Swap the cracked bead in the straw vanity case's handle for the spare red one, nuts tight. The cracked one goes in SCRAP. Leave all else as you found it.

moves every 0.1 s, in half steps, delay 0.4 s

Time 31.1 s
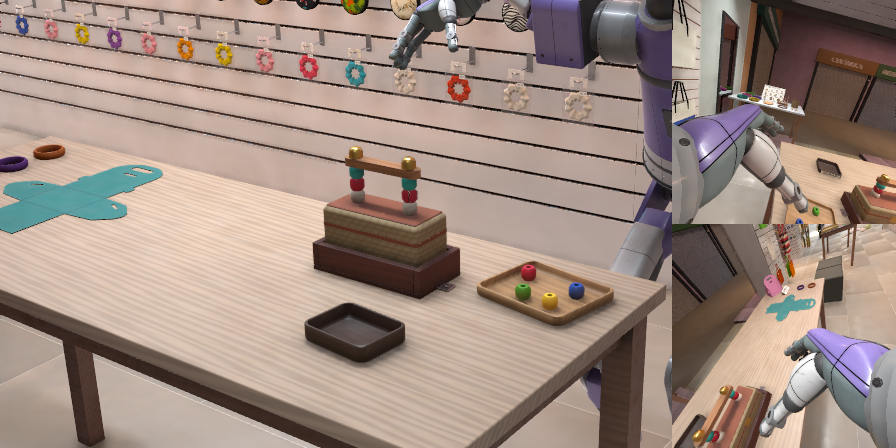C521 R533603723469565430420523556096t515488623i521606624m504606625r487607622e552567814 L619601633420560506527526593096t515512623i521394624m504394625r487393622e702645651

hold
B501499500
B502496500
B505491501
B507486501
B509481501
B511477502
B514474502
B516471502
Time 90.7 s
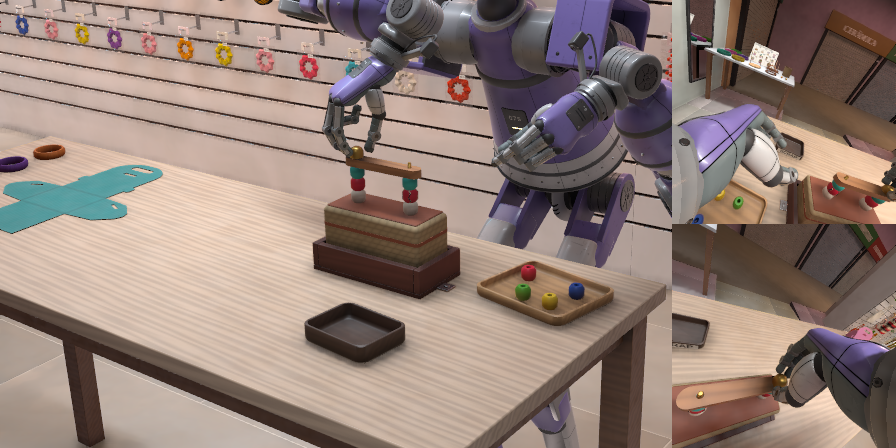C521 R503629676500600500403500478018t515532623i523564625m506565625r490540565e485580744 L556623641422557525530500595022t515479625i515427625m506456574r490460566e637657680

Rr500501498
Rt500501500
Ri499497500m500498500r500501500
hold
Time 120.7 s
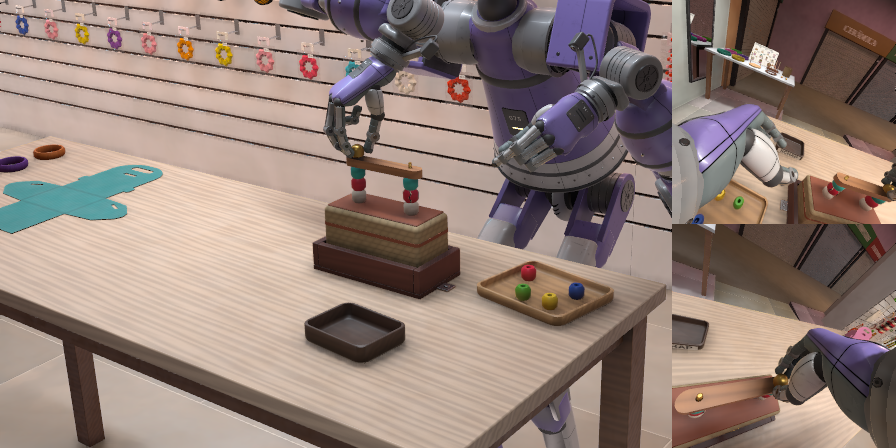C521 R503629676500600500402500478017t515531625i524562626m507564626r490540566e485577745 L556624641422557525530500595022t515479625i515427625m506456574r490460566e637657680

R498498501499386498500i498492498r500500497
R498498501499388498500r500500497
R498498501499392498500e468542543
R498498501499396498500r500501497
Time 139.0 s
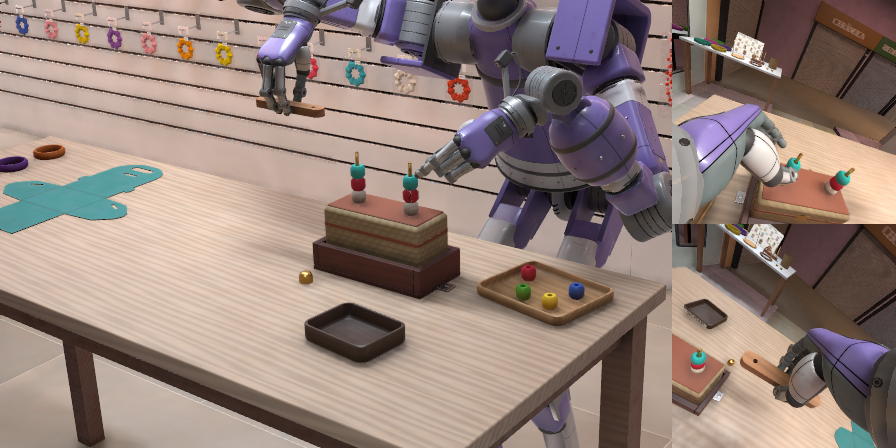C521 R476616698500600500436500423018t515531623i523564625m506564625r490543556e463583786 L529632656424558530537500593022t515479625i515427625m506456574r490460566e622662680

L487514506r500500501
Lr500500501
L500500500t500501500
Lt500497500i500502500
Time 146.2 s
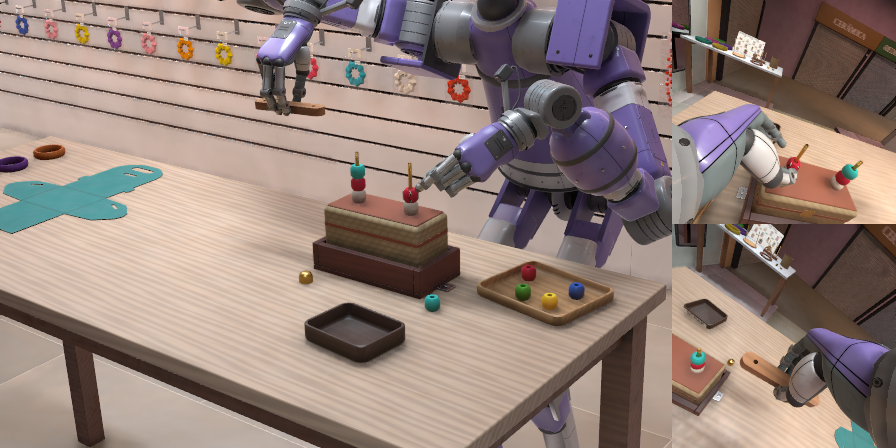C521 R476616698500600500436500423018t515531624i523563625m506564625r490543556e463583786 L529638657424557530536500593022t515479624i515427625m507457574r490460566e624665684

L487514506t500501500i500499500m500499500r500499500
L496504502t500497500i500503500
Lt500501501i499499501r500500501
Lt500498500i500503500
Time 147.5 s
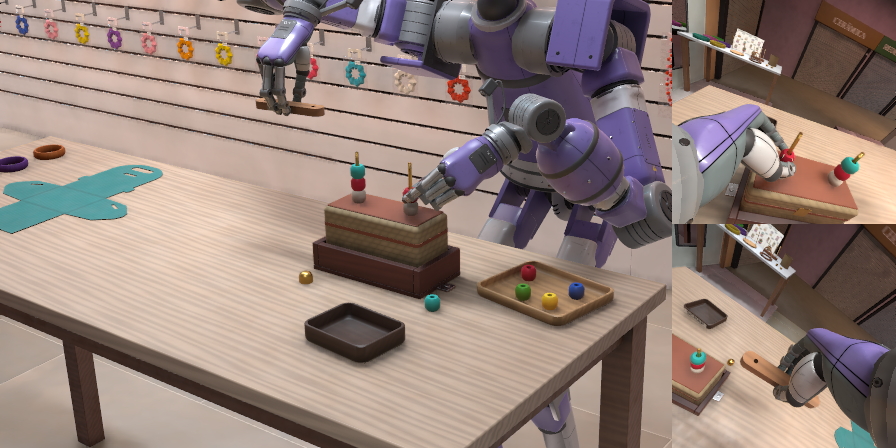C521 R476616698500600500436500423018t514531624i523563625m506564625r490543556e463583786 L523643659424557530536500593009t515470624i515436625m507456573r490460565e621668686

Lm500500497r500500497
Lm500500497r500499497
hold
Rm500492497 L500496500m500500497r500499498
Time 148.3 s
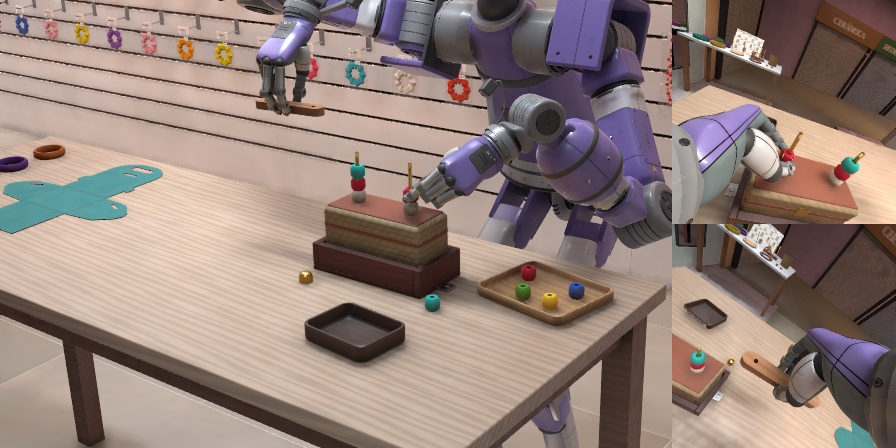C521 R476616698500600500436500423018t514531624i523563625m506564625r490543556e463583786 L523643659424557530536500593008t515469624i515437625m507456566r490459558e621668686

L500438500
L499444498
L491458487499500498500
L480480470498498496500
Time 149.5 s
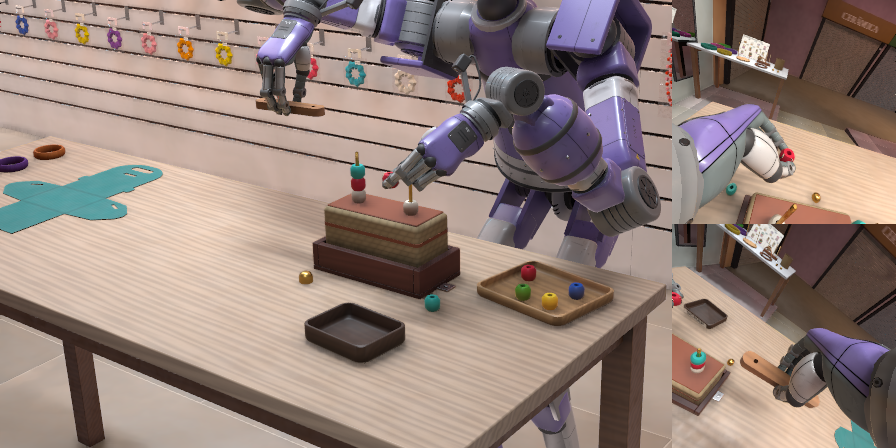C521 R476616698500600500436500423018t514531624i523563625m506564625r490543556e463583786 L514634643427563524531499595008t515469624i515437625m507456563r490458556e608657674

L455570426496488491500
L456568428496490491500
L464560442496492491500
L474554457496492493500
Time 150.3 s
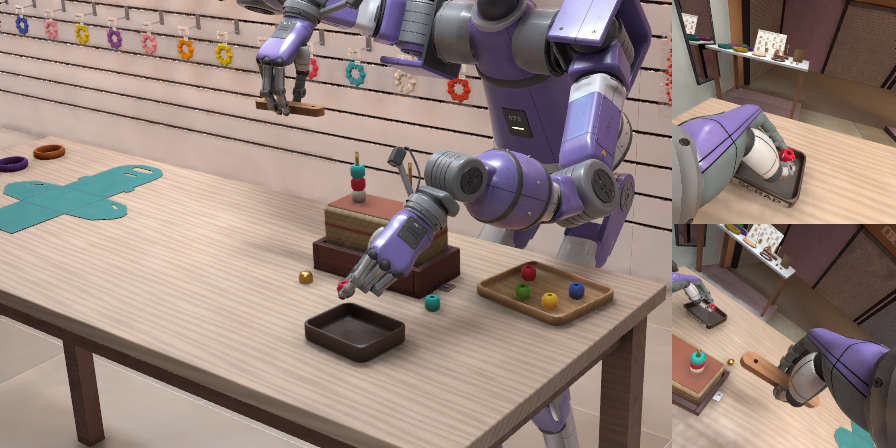C521 R476616698500600500436500423018t514531624i523563625m506564625r490543556e463583786 L496663613434574513519500598008t515469624i515437625m507456563r490458556e591653674

L500524500t500497499i500503499m500499500r500499500
Lt500501500i500499500m500501500r500501500
L500500500t500501500i500499500m500501500r500501500
Lt500502500i500498500
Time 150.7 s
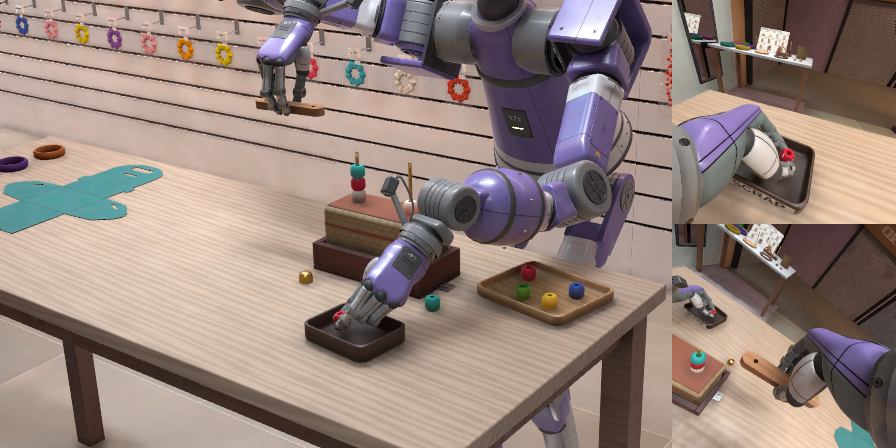C521 R476616698500600500436500423018t514531624i523563625m506564625r490543556e463583786 L495673610434574511517500599008t515469624i515437625m507456563r490457556e588654676

Lt500502500i500498500
Lt500505500i500495500m500500502r500500502
Lt500505500i500495500m500501506r500501505
Lm499501508r500502506
Lm499500506r500502506
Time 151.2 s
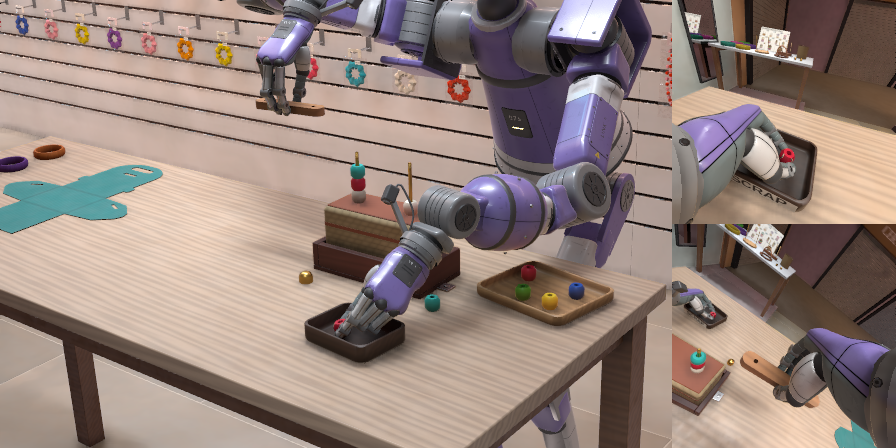C521 R476616698500600500436500423018t514531624i523563625m506564625r490543556e463583786 L495674610434574511517501599011t515472624i515435625m507456563r490458556e588654676

Lm500499505r500501505
Lm500500502
Lt500501500m500500502
Lm500500502
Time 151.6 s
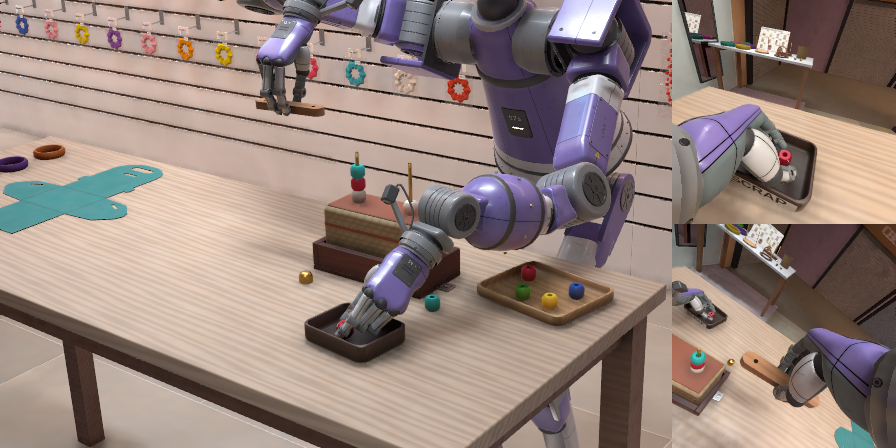C521 R476616698500600500436500423018t514531624i523563625m506564625r490543556e463583786 L495674610434574511517501599018t515476624i515430625m507457569r490459561e588654676

hold
L500496500t500502500i500499500
Ri500491497m499491496 L500476500
L503454501
L509442505500502500500
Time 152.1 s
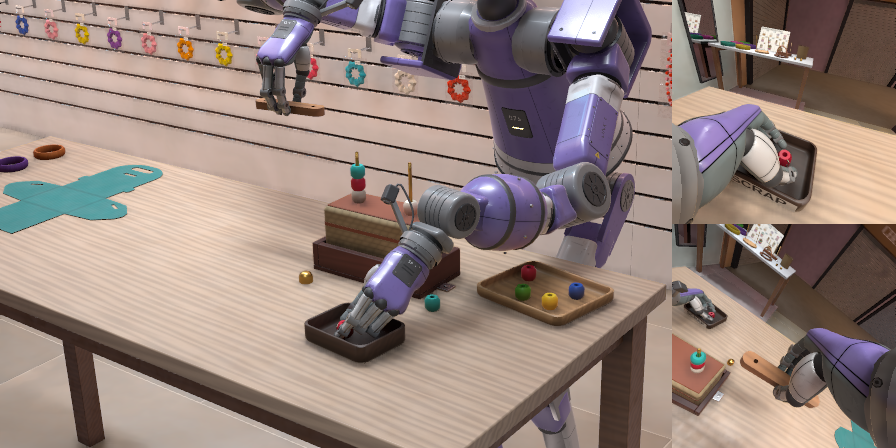C521 R476616698500600500436500423018t514531624i523563625m506564625r490543556e463583786 L495674610434574511517500599019t515477624i515429625m506457574r490460565e588654676

L522442509500508500500
L548466521499520498500
L574490533499532498500
L587502537502536499500e596512491
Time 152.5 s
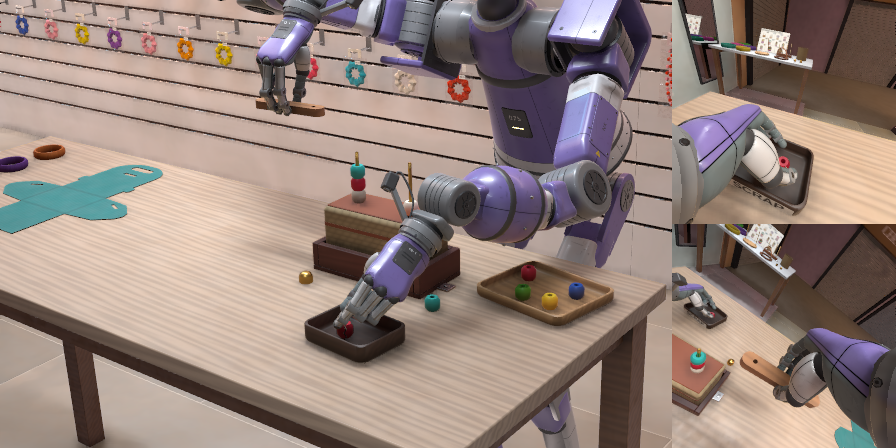C521 R476616698500600500436500423018t514531624i524563625m506563625r490543556e463583786 L496666611434574511517501598021t515479624i515428625m507457574r490460565e589653675

L591504540502538499500
L594504541500540500500
L592504542500538500500
L592504542501538497500
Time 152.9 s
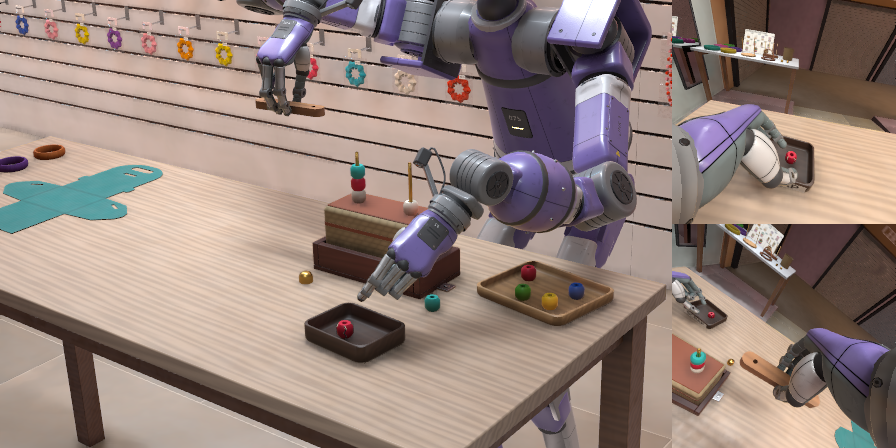C521 R476616698500600500436500423018t514531624i524563625m506563625r490543556e463583786 L509662617438575523536501593021t515479624i515428625m507457574r490460565e603655672

L590504542501538497500
L591504540500540500500
L594506541500540500500
L592504542502538499500
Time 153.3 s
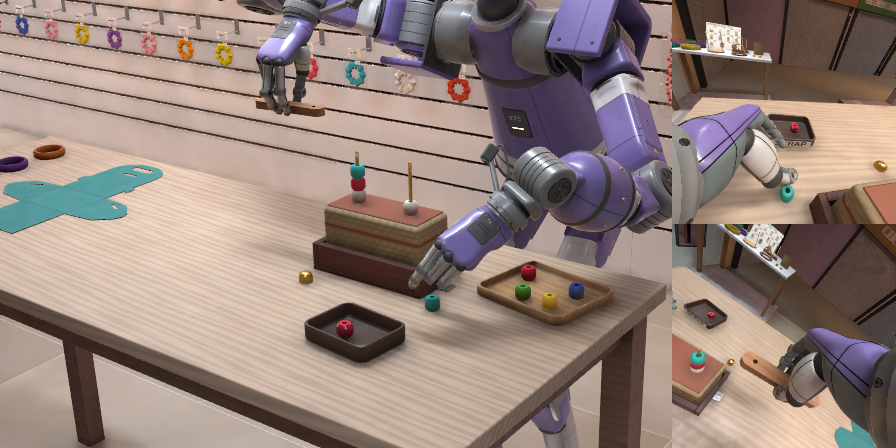C521 R476616698500600500436500423018t514531624i524563625m506563625r490543556e463583786 L529663627447576539560501580021t515479624i515428625m507457574r490460565e622655673

L590504542502538499500
L589504541499538498500
L581506538499536498500
L567504532502528499500
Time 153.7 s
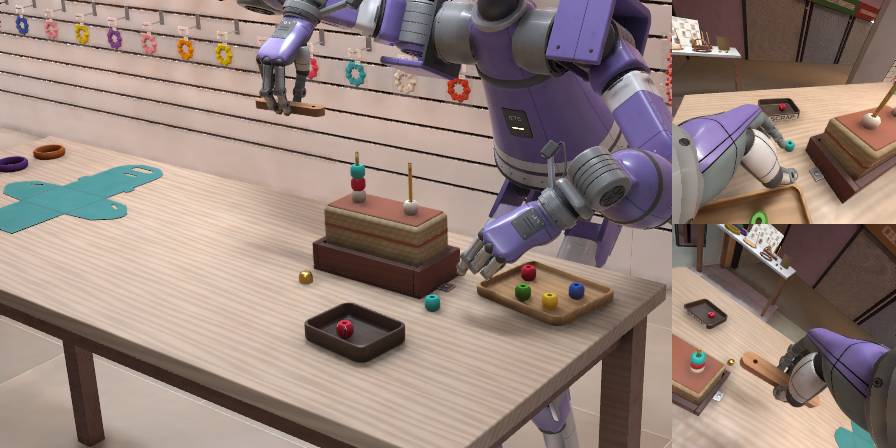C521 R476616698500600500436500423018t514531624i524563625m506563625r490543556e463583786 L549664636460576551579501561021t515479624i515428625m507457574r490460565e636653676

L549504523502520499500
L526502512502512499500
hold
L502500499
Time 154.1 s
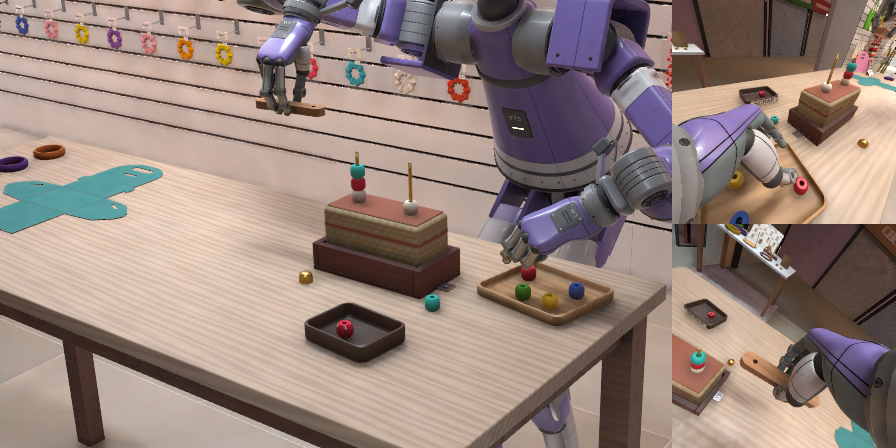C521 R476616698500600500436500423018t514531624i524563625m506563625r490543556e463583786 L566664644474577559592501540021t515479624i515428625m507457574r490460565e645651679

hold
L500504500
L493516508
L488530517
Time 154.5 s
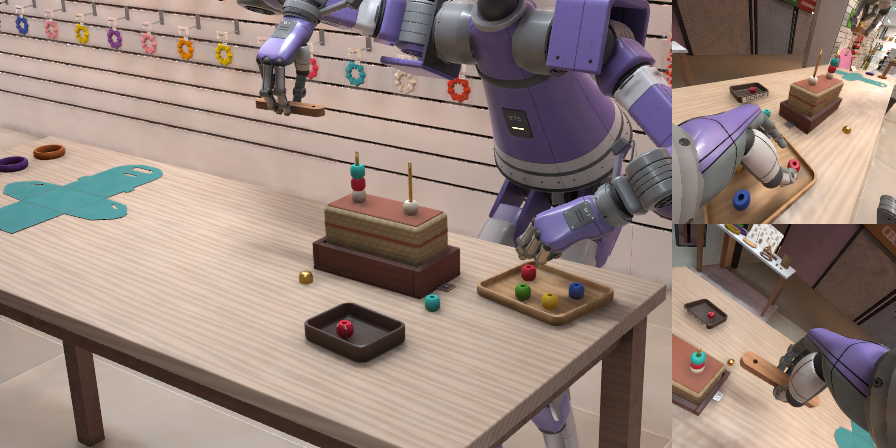C521 R476616698500600500436500423018t514531624i524563625m506563625r490543556e463583786 L570664646477576560594500535021t515479624i515428625m507457574r490460565e647650679

L487536520
L488534517t501498500i500502500
L493532512t500496500i500504500m500500499
L495526509t500499500i500501500m499500500
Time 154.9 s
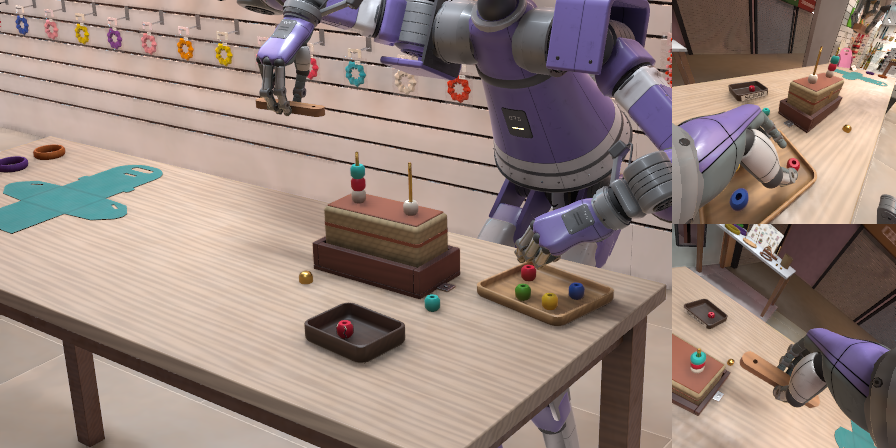C521 R476616698500600500436500423018t514531624i524563625m506563625r490543556e463583786 L569667647478576560594500535021t515479624i515428625m507457574r490460565e647651680

Rt503518494i498491497m500492497 L498516505t500497500i500503499
Lt500501500i500499500
hold
Lt500499500i499501500
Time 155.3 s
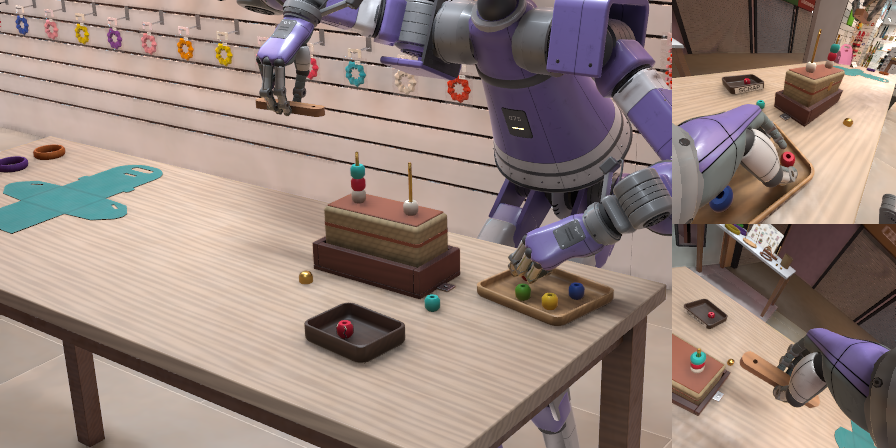C521 R476616698500600500436500423018t514531624i524563625m506563625r490543556e463583786 L567674650478576560594500535018t515476624i515430625m506457574r490460565e647655683

Lt500492500i500507500m501500500
L499500498t500489500i500511500
Lt500499500i500502500
Lt501496499i501504498m500500499r500500499
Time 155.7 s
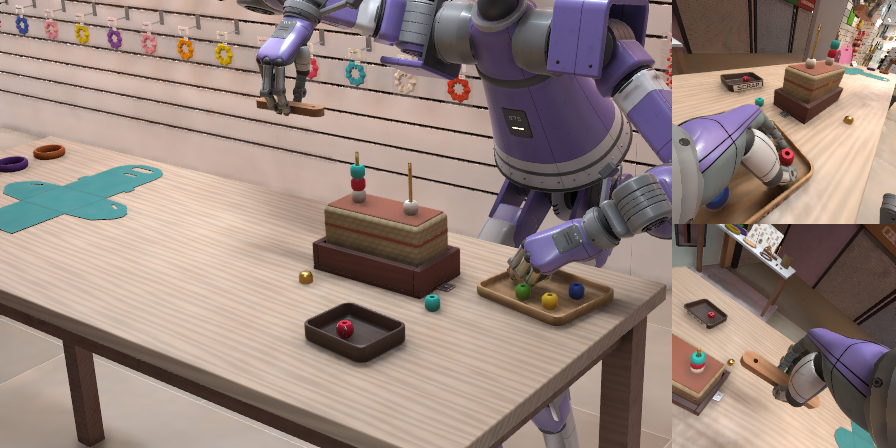C521 R476616698500600500436500423018t515531624i523563625m506563625r490543556e463583786 L567675651477576560594500535018t515477624i515430625m506457574r490460565e647655684

Lt501492497i501508497m500500497r500500497
Lt501489497i501509497
Li501509498m500500497r500500497
Lm500500497r500500497
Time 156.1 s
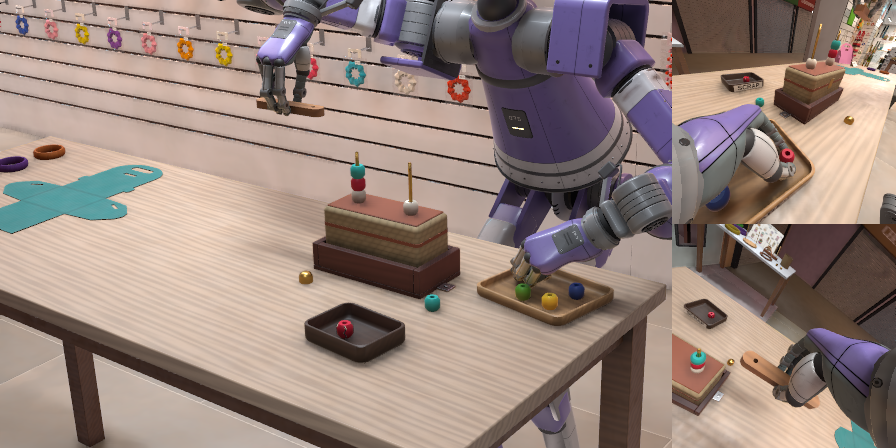C521 R476616698500600500436500423018t515531624i523563625m506563625r490543556e463583786 L567675650478576560594500535009t515471624i516436625m507457574r490460565e647655683

Lm500500497
Li502510497m500500497r500499497
hold
Lm500500497r500499497
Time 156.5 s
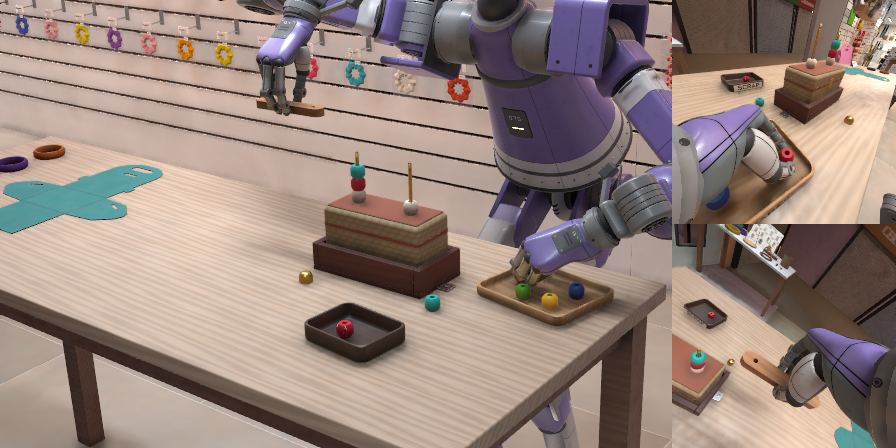C521 R476616698500600500436500423018t515531624i523563625m506563625r490543556e463583786 L567675650477576560594500535007t515469624i515437625m507457570r490460561e647655683

L500496500
L500476500m500500497r500499498
L500454500
L496436502500496500500
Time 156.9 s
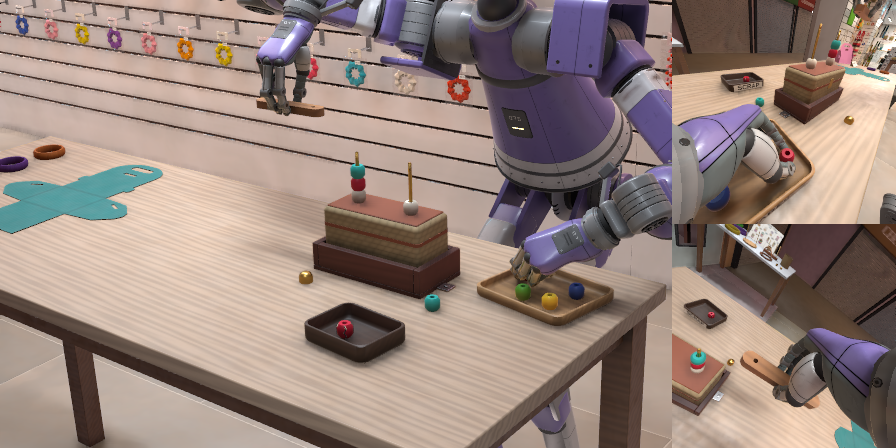C521 R476616698500600500436500423018t515531624i523563625m506563625r490543556e463583786 L567675650477576560594500535007t515470624i516437625m507456567r490459558e647655684

L492426502500492500500m500499499r500499499
L482414504500484500500
L472408507500476500500
L461410511500470500500
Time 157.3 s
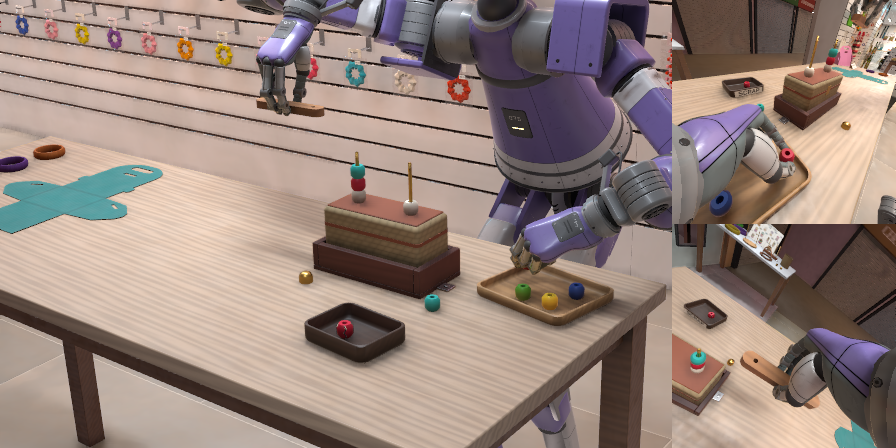C521 R476616698500600500436500423018t515531624i523563625m506563625r490543556e463583786 L567667650477576560593500536007t515470624i516437625m507456564r490458556e647652682

Rt501518494 L448418512500466500500
L434428515501466502500
L423438516501468502500e455488469
L417446517501472502500e438492464
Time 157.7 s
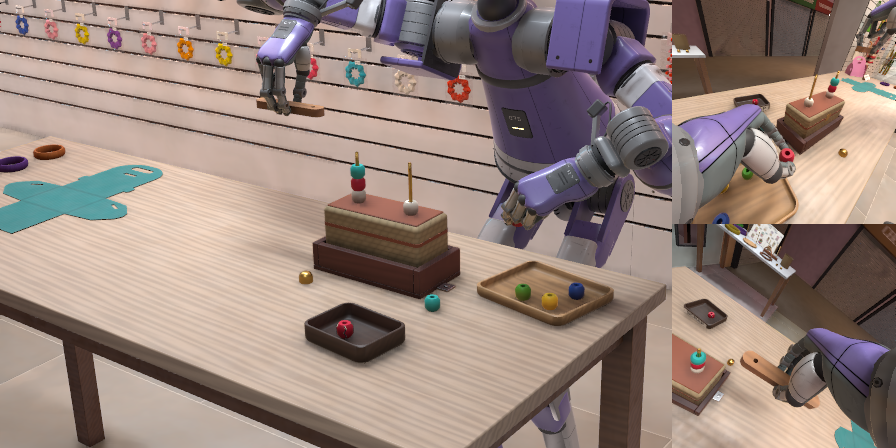C521 R476616698500600500436500423018t515531624i523563625m506563625r490543556e463583786 L562650651469577556588500548008t515470624i516437625m507455563r490457555e648648679

L410450518500474500500e425490461
L411458519500476500500e415490464
L411462519501476502500
L427472516501480502500
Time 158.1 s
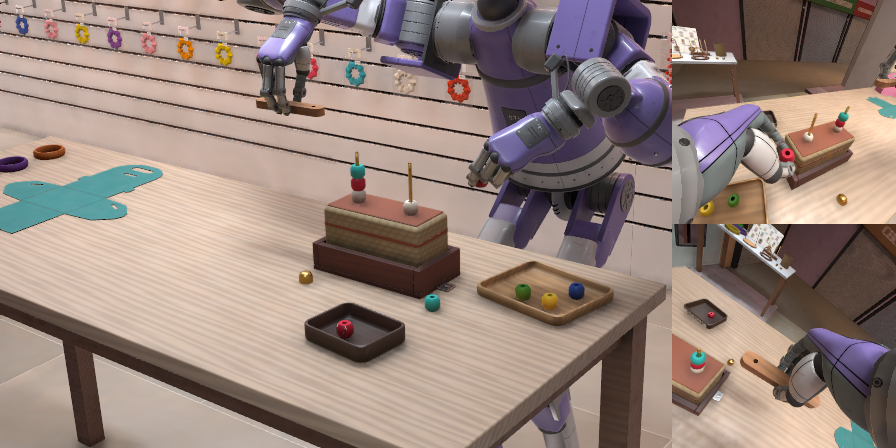C521 R476616698500600500436500423018t515531624i523563625m506563625r490543556e463583786 L547635654457577547574500567008t515470624i516437625m507455563r490457555e643643673

L450480511498484501500
L474490506
hold
hold
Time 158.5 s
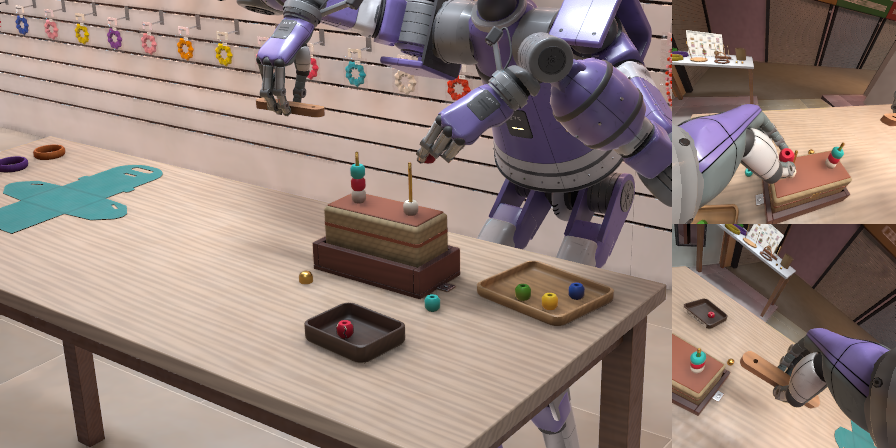C521 R476616698500600500436500423018t515531624i523563625m506563625r490543556e463583786 L526626658449577539560500580008t515470624i516437625m507455563r490457555e622640664

hold
hold
hold
L499504498
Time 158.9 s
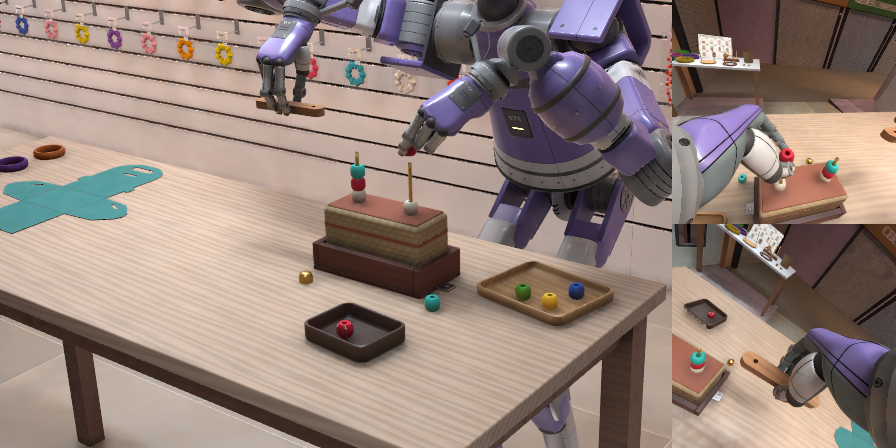C521 R476616698500600500436500423018t515531624i523563625m506563625r490543556e463583786 L523625659447577536557500582008t515470624i516437625m507455563r490457555e618640664

L499508498
L499510498502500499500
L502510499
L500510500t502490498i500509498m500499499
L500508500
L500508500
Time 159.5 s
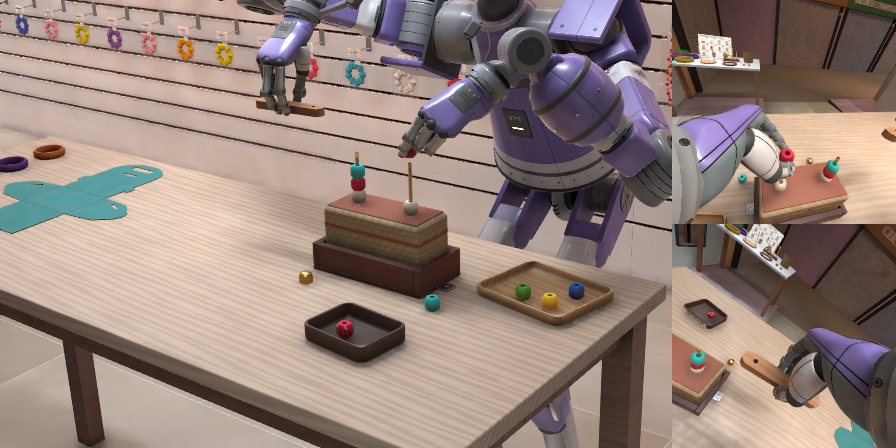C521 R476616698500600500436500423018t515531624i523563625m506563625r490543556e463583786 L523625659447577536557500582008t515470624i516437625m507455563r490457555e618640664

L500510500
L500510500
L500508500
hold
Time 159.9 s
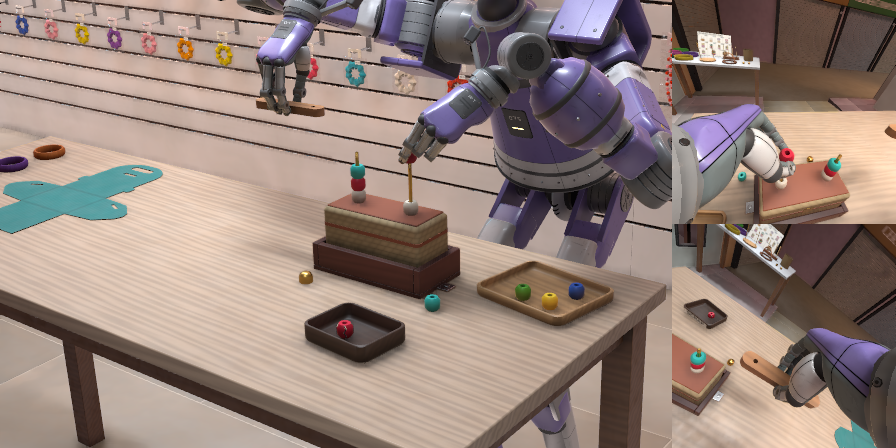C521 R476616698500600500436500423018t515531624i523563625m506563625r490543556e463583786 L523628658448577537557499582008t516469624i515437625m507455562r490457555e619641664

L500502500
hold
hold
L500518500
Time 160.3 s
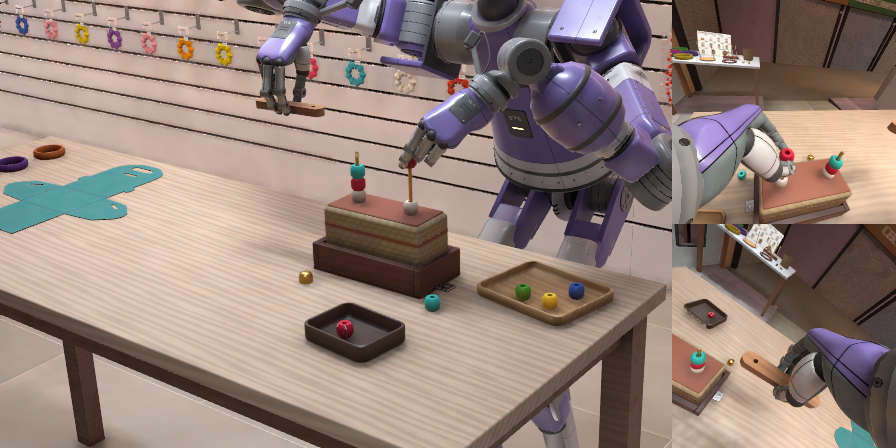C521 R476616698500600500436500423018t515531624i523563625m506563625r490543556e463583786 L523629659448577537557499582008t516469624i515437625m507455562r490457555e620642665

L500536500
L500546500t500491497
L500544500
L500544500
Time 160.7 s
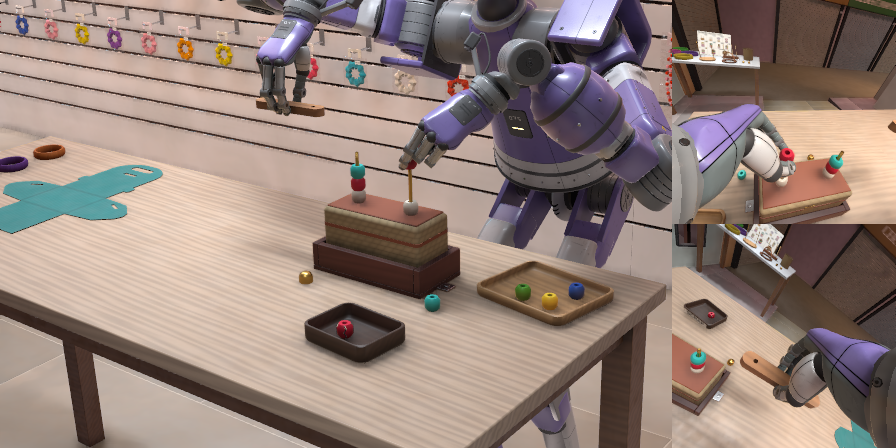C521 R476616698500600500436500423018t515531624i523563625m506563625r490543556e463583786 L523630659447577537557500582008t516469624i515437625m507455562r490457555e620642665

L500538500t500493498i501507498
L500522500t500498499i500503499
Lt500501500i500499500
L500500500i500499500
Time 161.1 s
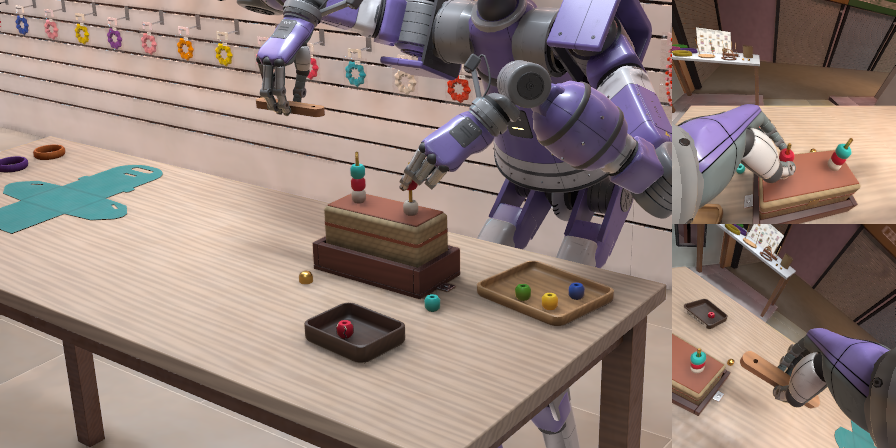C521 R476616698500600500436500423018t515531624i523563625m506563625r490543556e463583786 L523640659448577537557500582008t515469624i515437625m507455562r490457555e624648669

Lt501502500i500498500
Lt501502500i500498500
Lt500506500i500494500m500500502r500501502
Lt500507501i500493500m500502506r500501505
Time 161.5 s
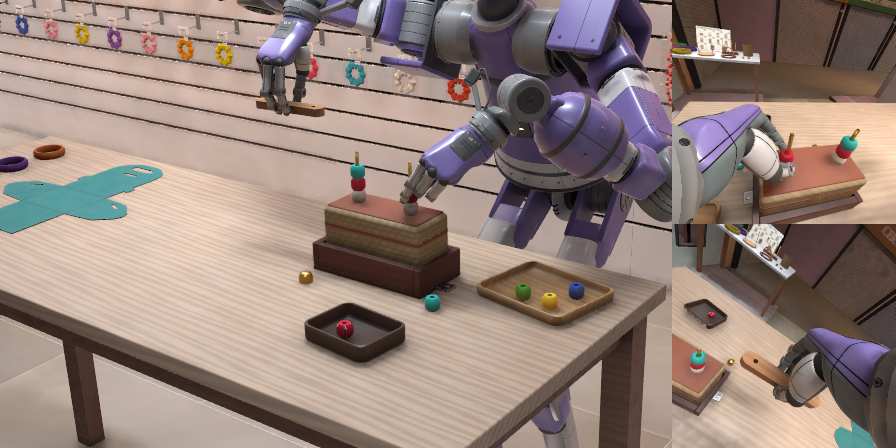C521 R476616698500600500436500423018t515531624i523563625m506563625r490543556e463583786 L523643659448577537557500582011t515471624i515435626m507455562r490457555e625649670

Lm500502507r500502507
Lt500503500m499501507r500502506
Lm499500506r500501505
hold
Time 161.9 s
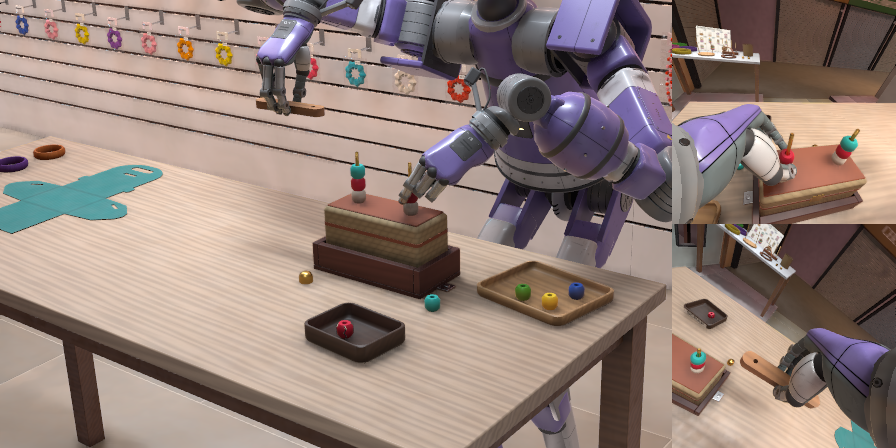C521 R476616698500600500436500423018t515531624i523563625m506563625r490543556e463583786 L523643659448577537557500582018t515476624i515430626m507455565r490458558e625649669

Lr500500502
Lm500500501
Lr500500501
hold
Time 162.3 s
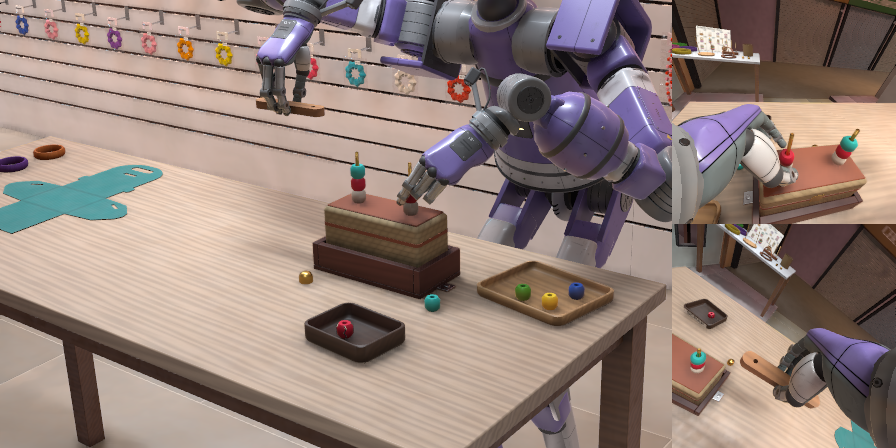C521 R476616698500600500436500423018t515531624i523563625m506563625r490543556e463583786 L523643659448577537557500582022t515479624i515427626m506457572r490460564e625649669

hold
L510482493i500501500
L521466483499498503500
L530476470500494504500
L531500460503488505500
L529534450505482511500
L523564446506478513500
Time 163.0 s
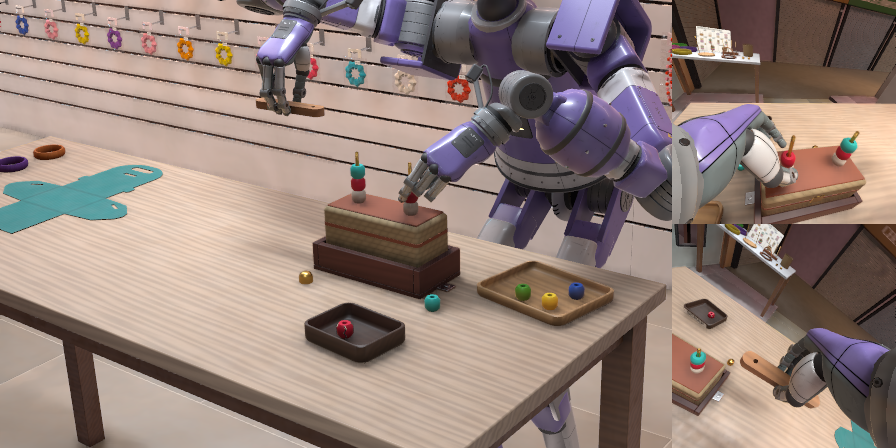C521 R476616698500600500436500423018t515531624i523563625m506563625r490543556e463583786 L525640657447576536557500583022t515479624i515427626m506457574r490460566e626647669

L523582442507474514500
L521582443505474515500
L520580446504476513500
L518572451506478513500
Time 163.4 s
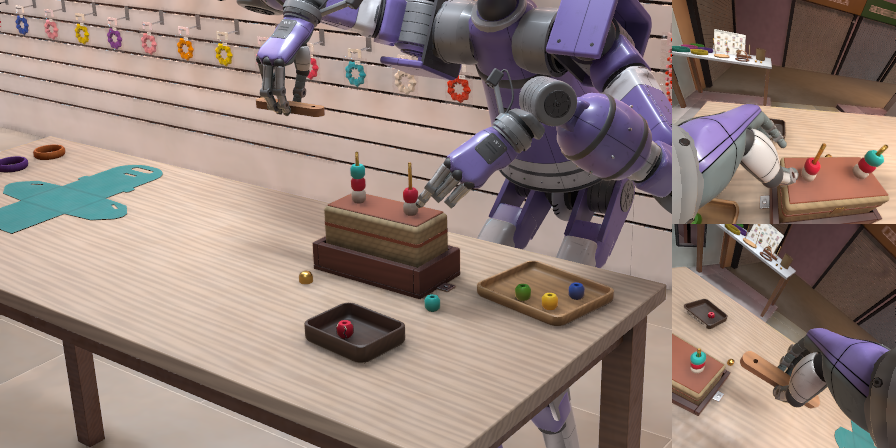C521 R476616698500600500436500423018t515531624i523563625m506563625r490543556e463583786 L531645647438571532546501589022t515479624i515427626m506457574r490460566e634650673

L515558459505480511500
L512544470504484507500
L506522486
L501508497
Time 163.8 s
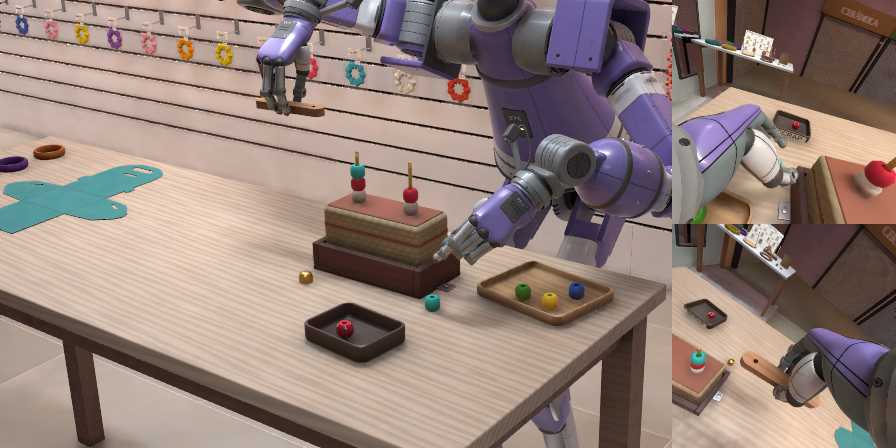C521 R476616698500600500436500423018t515531624i523563625m506563625r490543556e463583786 L534662635426563523530500595022t515479624i515427626m506457574r490460566e639658682

hold
L500500500
L497502499
L487512500
